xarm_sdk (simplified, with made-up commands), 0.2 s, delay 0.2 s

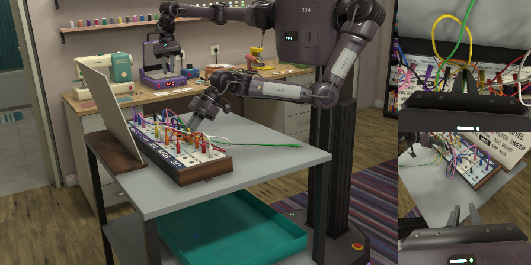R 452 -430 206, 32 46 -83, 70 -70 -11, 22. L 646 -44 70, 66 -13 -74, 17 99 -2, 10. Base. Camera 1323 942 491, -56 -76 -33, -79 61 -6
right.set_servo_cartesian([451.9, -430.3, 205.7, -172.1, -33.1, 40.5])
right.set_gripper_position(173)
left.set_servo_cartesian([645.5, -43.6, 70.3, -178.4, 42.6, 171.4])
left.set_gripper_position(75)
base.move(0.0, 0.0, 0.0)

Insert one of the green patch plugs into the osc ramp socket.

right.set_servo_cartesian([453.0, -430.5, 205.7, -172.1, -33.1, 40.5])
left.set_servo_cartesian([645.9, -42.7, 66.9, -178.0, 41.5, 171.6])
left.set_gripper_position(2)
